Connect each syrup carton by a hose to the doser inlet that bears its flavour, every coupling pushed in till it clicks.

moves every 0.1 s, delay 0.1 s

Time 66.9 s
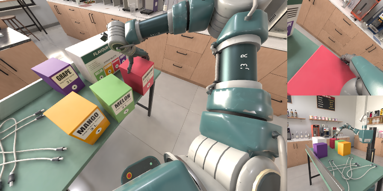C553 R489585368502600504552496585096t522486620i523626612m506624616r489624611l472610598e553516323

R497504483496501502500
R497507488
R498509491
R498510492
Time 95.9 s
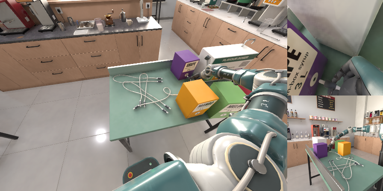C553 R599643405439570537579550535002t515535624i516559625m507545562r490543556l478542551e603559303

hold
R497498500
R495497503
R495497505
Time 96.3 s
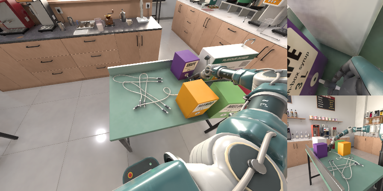C553 R599643406439570537579550535002t516535624i516559625m507545563r490543556l478542551e603559303

R496498504
R497499503
R497498502
R497498501
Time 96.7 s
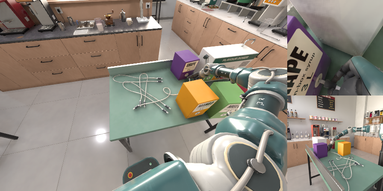C553 R598643408439570537579550535002t515535624i516559625m507545563r490543556l478542551e601559306

R497498501t503517494i503484494
Rt503521492i503481492
Rt504523491i504478491
Rt505526489i504476489
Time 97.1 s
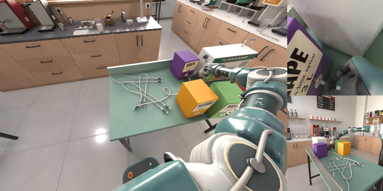C553 R598642409439570537579550535002t514535624i516559625m507545563r490543556l478542551e601560307

R498498499t506530486i505472486
R498498495
R500498491
R502498489
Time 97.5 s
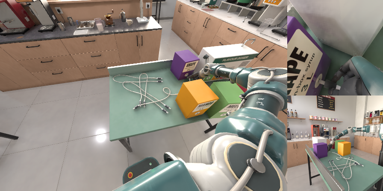C553 R598643408439570537579550535001t515536624i517559625m507545563r490543556l478542551e601559306

R503498490t504522491i503478491
R501498493t503514495i501486495m500500499
Rt503513496i500487496
Ri500487495
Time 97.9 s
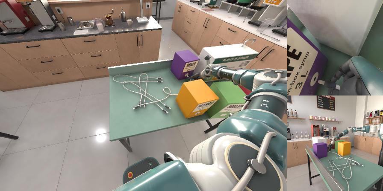C553 R599642405439570537579550535002t515535624i517560625m507545562r490543556l478542551e603559303

hold
hold
R496499500
R494500502
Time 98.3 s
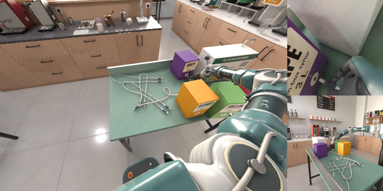C553 R599642405439570537579550535002t516535624i516559625m507545562r490543556l478542551e603559303

R494500504
R496499504
R497499503
R497499502
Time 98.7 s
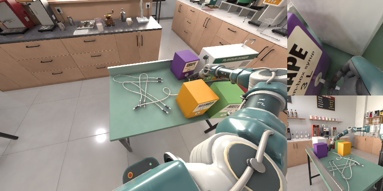C553 R597643407439570537579550535002t516535624i516559625m507545562r490543556l478542551e602559305

R497498502
Rt502518494i502485495m500500501
Rt503521492i503482493
Rt504524490i504479491
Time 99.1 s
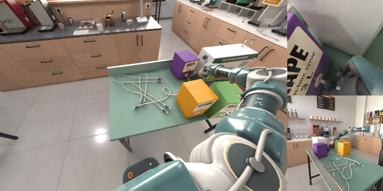C553 R597643408439570537579550535002t514535624i516559625m507545562r490543556l478542551e601560307

Rt505526489i505475489
R498498499t505529487i505471486
R499498495i505471486
R501498491
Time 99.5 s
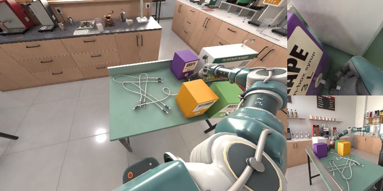C553 R597643408439570537579550535001t514536624i516559625m507545563r490543556l478542551e601560307

R502498489t505526488i505474488
R502498489t503518493i503482493m500500499
R501498492t503513496i502487496
Rt502513496
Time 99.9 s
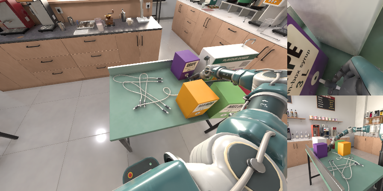C553 R598643405439570537579550535002t515535624i516559625m507545562r490543556l478542551e603559303

hold
Rm499500501
R499498499
R498495501
R496491504
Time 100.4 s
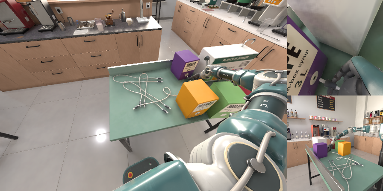C553 R598643405439570537579550535002t516535624i516559625m506545562r490543556l478542551e603559303

R495492505
R496496504
R497499503
R498498502
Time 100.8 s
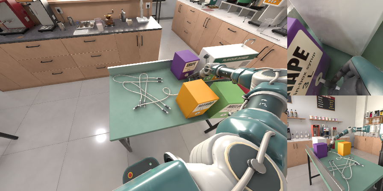C553 R597641407439570537579550535002t516535624i516559625m506545562r490543556l478542551e602559305

R498498500
hold
hold
R499496499500504500500
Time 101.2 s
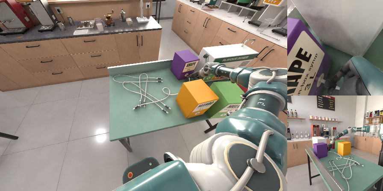C553 R597641408439570537579550535002t516535624i516560626m506545562r490543556l478542551e601559305

R499495500500508500500
R498495502500507500500t501516494i503485494
R496496504
R495497505t502518494i503482493
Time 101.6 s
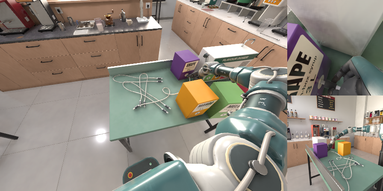C553 R597640409442570541581551528002t515535624i516560625m506545562r490543556l478542551e601559306

R495497505t504521492i504479491
R495497504t505523491i504476490
Rt506526489i504473488
Rt508528487i501470485
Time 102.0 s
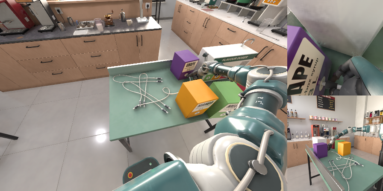C553 R597640411443571541582550527000t512537623i521560626m506545563r490543556l478542551e600559308

Rt510528487
hold
Rt511528487i505471486
hold
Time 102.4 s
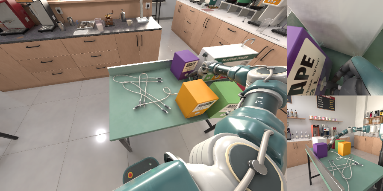C553 R597640411443571541582550527000t511537623i516560625m506545563r490543556l478542551e600559308

R498498498
R500498495501499500500
R499498496501498500500
R497498499501497500500
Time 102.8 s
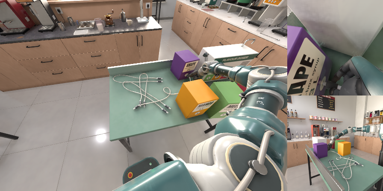C553 R597640410442571541582550528001t512537624i516560625m506545563r490543556l478542551e601559306

R495498502t510526489i505474488
R494498505t510528487i505471486
R494497506
R493497506
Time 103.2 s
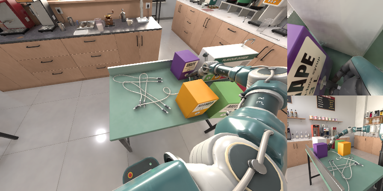C553 R597640411442571540581550530001t513536624i516560625m506545563r490543556l478542551e600559307

R494498505
hold
hold
R497498498t509522491i504478490
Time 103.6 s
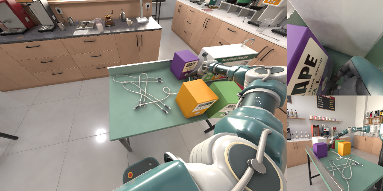C553 R596640412442571540581550530001t513537624i516560625m506545563r490543556l478542551e599559309

R498498495500500500500t503508498i501492498
R499499493497499499500t499500500i500501500
R500499492495497498500t499500500
R501498491492496498500t499499500
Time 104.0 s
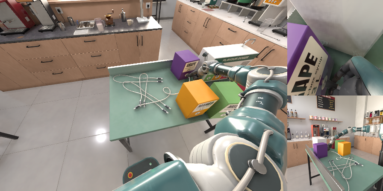C553 R597640410442571539581550530003t513535624i516561626m506545563r490543556l478542551e600559307

R502498491492496497500t499498499i500500499
R501498493495497498500t500498499i500501499
hold
Rt500498500i500501500
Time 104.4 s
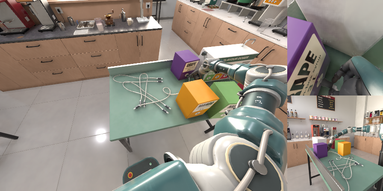C553 R598640408443577529581550529005t512534624i516562625m506545563r490543556l478542551e599559308

Rt501498501i500500501m500498503r500498503l500498503
Rt502498501m500497505r500498506l500499503
Rm500500506r500499504l500498503
R498499497m500500504r500499503l501498505
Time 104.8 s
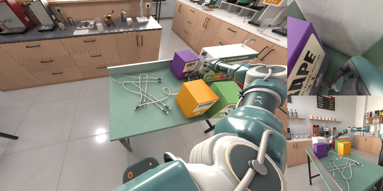C553 R598640407442577529581550529007t513531624i516564626m506543565r490541558l478541553e599559308

R498498496499500500500m500500503r500500502l501499503
R498498496t501505500i500494500m500500506r500499506l501499505
R498498497
hold
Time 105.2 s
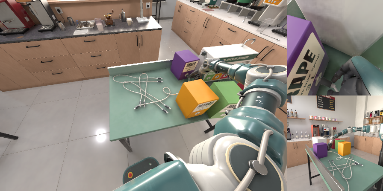C553 R597640407442577528581551529006t515531624i516563626m506543570r490541563l479539557e599558308

Rt500504500i500500499r500500501
Rt500504500
Rt500504500
Rt500504500
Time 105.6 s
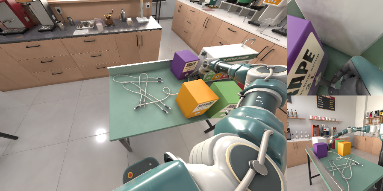C553 R597640407442577528581551528000t515537624i516561626m506543574r490540566l479539560e599558308

Rt500500499i500498500
Rt501508497i502489497m500500498r500500498l500500499
Rt502513494i503483494m500500497r500500497l501500497
Rt501513495m500500497
Rt500509497i501490496m500500497r500500497
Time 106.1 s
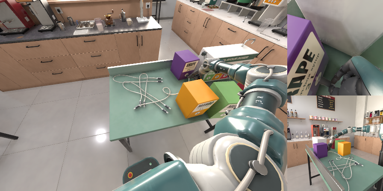C553 R597640407442577528581551528000t516541623i516559625m506544572r490540564l479539558e599558308

Rt500504499i500495498m500500497r500500497l500500497
Rm500500497l500501498
Rr500501498
R498499498500500499500t500504499i501495499r500501500l500501500
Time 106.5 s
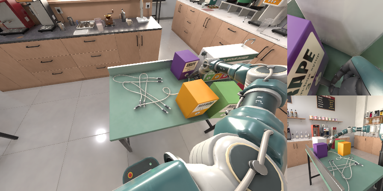C553 R597640407442577528581551528000t515540624i516559625m506544569r490540561l479539555e599558308

R498498498t500499500i500498500m500500502r500500502l500500502
R497499498t500494500i500501500m500501503r500499503
R496501497t500492501i500501500m500501504r500499503
R496502497t500493501i500501500m500500502l500500502
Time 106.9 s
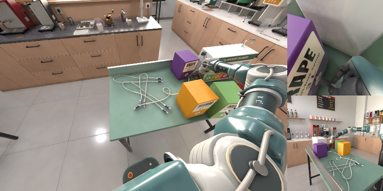C553 R597640407443577528582550528000t515537624i516561625m506544571r490540563l479540557e599558308

Rm500500502r500500502
Rl500500502
Rm500500502
Rt500506500r500501501l500499501
Rm500499501
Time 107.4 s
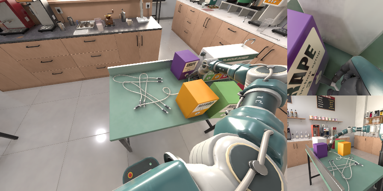C553 R596641406443577528582550528006t515532625i515562626m506544573r490540565l478540559e599558308

hold
Rt500505500
Rt500505500
Rt500505500
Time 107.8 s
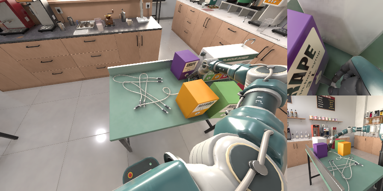C553 R596641406443577528582550528000t515538625i515562626m506543574r491541566l478539559e599558308

Rt500507497i501491498m500500499r500500499
Rt502514493i503483494m500500497r500500497l501501498
Rt502515494l501501497
Rm500500497r499500497
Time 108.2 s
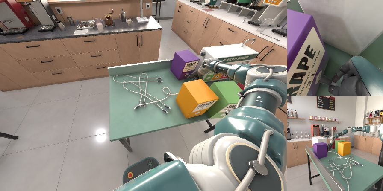C553 R596641406443577528582550528000t515541624i515561625m506543573r491541565l478539559e599558308

Ri502485495m500500497r499500497l501500498
Rt502518493i503482494m500500497l500500498
Rt501516494i503483495m500500497r500500497l500500498
Rt501514494i502485495m500500497l500500498
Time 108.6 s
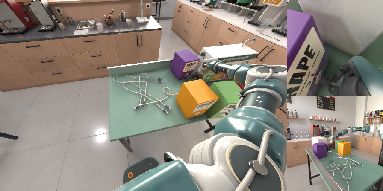C553 R596641406443577528582550528000t515541624i516560625m507544569r490540561l479540556e599558308

R499498499501500501500t502518493i503481493m500500497r500501497l500501498
R495496511t502521491i504478491m500500497l500501498
R486494530t502518493i504481493m500500497r500501497l500501498
R482493531t502521491i502478491m500500497r500501498l500501498
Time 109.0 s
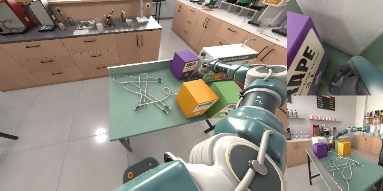C553 R597641408443577528582550528000t515542624i517560626m507544566r490541558l478541553e598559309

R486494514t502524489i500475489m500501498
R496499494t504526487i504472487r500501499
R498498494t505529485i506469485r500501499
R497498498t505530484i506468484
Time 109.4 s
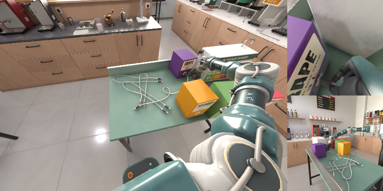C553 R594640412443577528582550528000t514542624i516560626m507545563r490542556l478542551e594560313

hold
hold
hold
R496498502
R495497504
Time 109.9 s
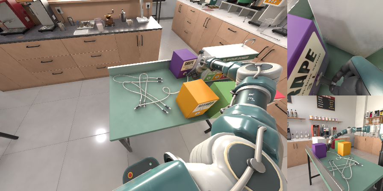C553 R594640412443577528582550528000t514543624i515560626m507545563r490543556l478542551e595560313

hold
hold
hold
R494497504
R493497506
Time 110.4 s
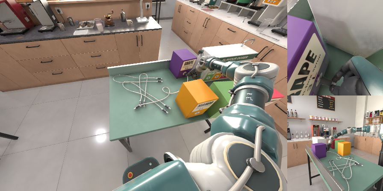C553 R594640413443577528582550528000t514543624i515560626m507545563r490543556l478542551e593560314

hold
hold
hold
R494496507
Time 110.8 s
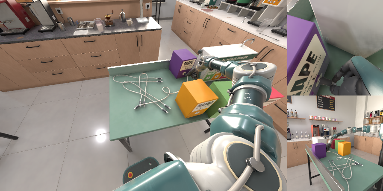C553 R594640414443577527582550528000t513543624i515560626m507545563r490543556l478542551e593560315

R493496509
hold
hold
hold
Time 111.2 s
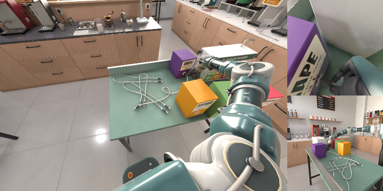C553 R594640414443578527582550527000t513543624i515560626m507545563r490543556l478542551e592561316

R491496508
R490496508
R490495508
hold
R490496508
